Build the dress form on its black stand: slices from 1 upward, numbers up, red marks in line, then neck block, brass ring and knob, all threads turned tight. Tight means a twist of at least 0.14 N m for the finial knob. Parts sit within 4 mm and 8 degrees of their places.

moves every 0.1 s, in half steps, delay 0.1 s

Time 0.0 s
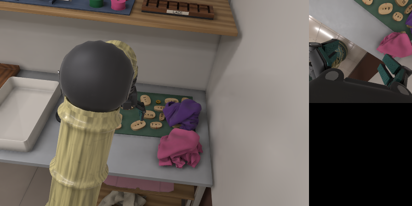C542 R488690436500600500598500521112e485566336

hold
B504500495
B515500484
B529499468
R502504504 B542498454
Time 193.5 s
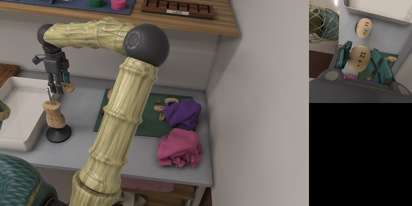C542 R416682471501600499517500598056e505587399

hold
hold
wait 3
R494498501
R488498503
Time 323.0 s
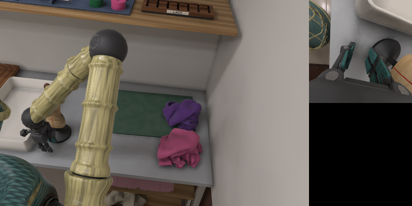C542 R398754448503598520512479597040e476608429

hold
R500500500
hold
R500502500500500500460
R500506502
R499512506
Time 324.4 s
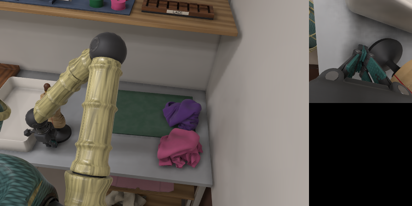C542 R399760453503598520512479597000e475613432

R503500525e506506505
R503500529e506508505
R504500533e508506503
R503500527e506506503
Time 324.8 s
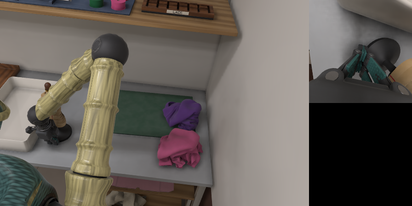C542 R399760458503598520511480597000e477614433

R502500520e502504502
R502500516e500502502
Re498500500
hold
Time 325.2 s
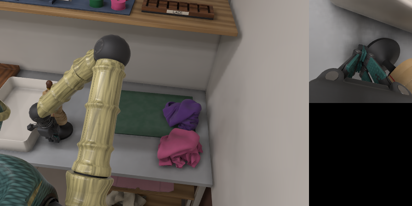C542 R399760461503598519511480597000e478615434

hold
hold
R501502512
R502502514
R503502525
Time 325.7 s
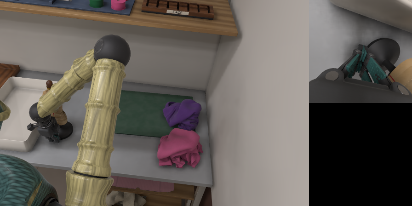C542 R399760461503598520511480597000e478615434

R502502532e505510507
R503502541502500498500e507514509
R505502545e507514507
R505502545e507514507
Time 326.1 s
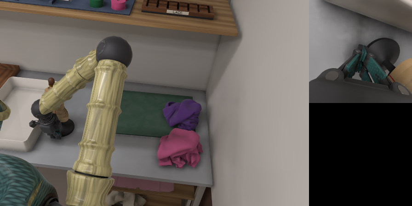C542 R400760467503598520511480597000e479617435

R505502545e507516509
R505502547
R505502547
R505504545
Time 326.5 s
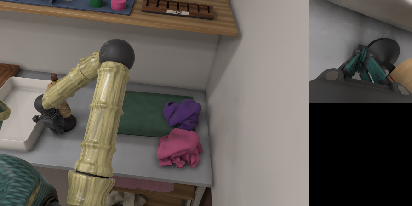C542 R401760475504598520511480597000e481620436

R505504545
R505504545
R507504547e509518509
R505504543e511518509
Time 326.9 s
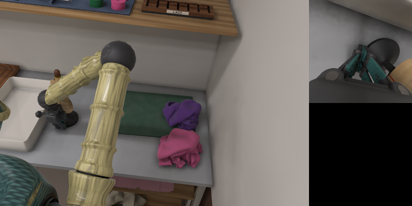C542 R402760483504598520511480597000e482622438

R504504537
R503504527
R502504520
hold
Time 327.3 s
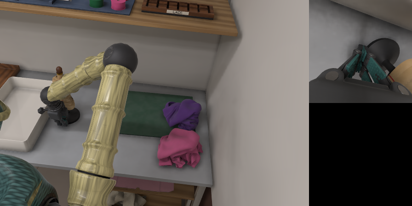C542 R402760488503598520511480597000e484625439

hold
hold
R502500504
R500492496
R499472478
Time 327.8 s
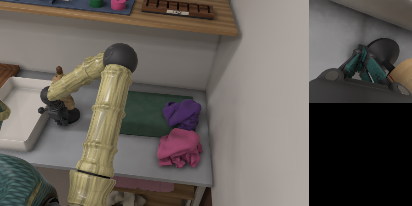C542 R402759488503598520511480597000e484625439

R495446457502502500500e509456473
R494420451504506502500e517440460
R497402455504514502500e518430448
R496392463506526505500e513422439
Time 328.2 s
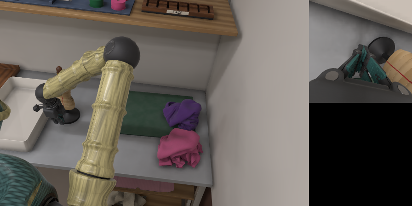C542 R402746480503597522515478596000e486616433

R496388467509538507500e506418432
R497384473513546512500e503416424
R499384478513550514500e501418418
R498384482512552516500e499426417
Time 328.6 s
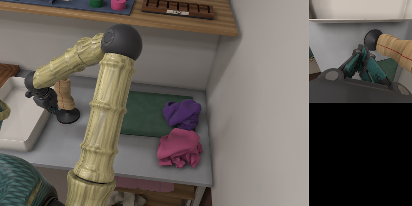C542 R401721473504595530544472585000e487598418

R498384486514550516500e500430415
R498386486514550516500e500436415
R500390486514548518500e499444417
R499402490512540516500e500454426
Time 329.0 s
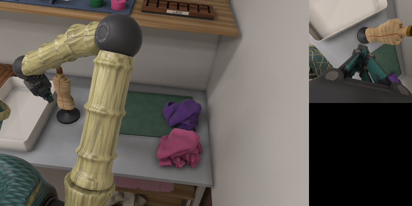C542 R401696469505592538576471558000e487582399

R499422494509530511500
R498452498503516506500
R498474500502506502500
R500490500
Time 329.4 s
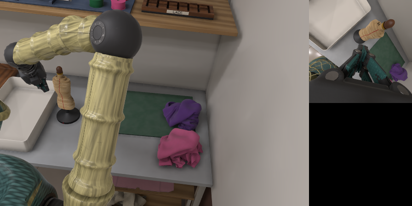C542 R400681468506590543588475541000e487574386

R500498500500502500500
hold
hold
hold
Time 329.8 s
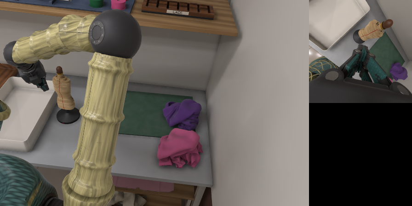C542 R400680468506590543588475540000e487574385

R500500500500498500540
R498500500500498500540
R500500500500500500540
R500500500500500500540
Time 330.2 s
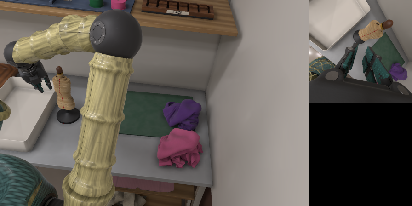C542 R400680468506590543588475541037e487574385

R500498498500500500540
R500500500500500500535
R498500500
R498500500
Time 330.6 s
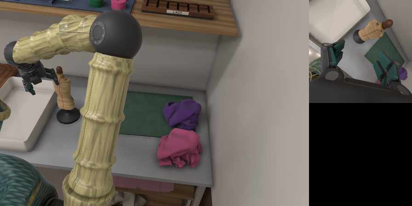C542 R401680468506590543588475541090e487574385

hold
hold
hold
hold
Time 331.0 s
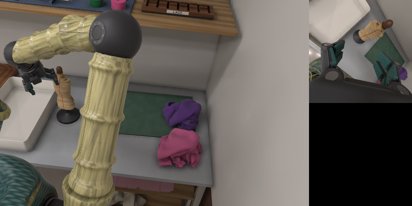C542 R400680468506590543588475541090e487574385

hold
hold
hold
hold
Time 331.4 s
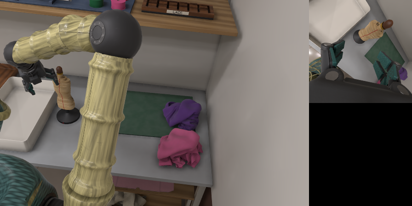C542 R400680468506590543588475541090e487574385

done
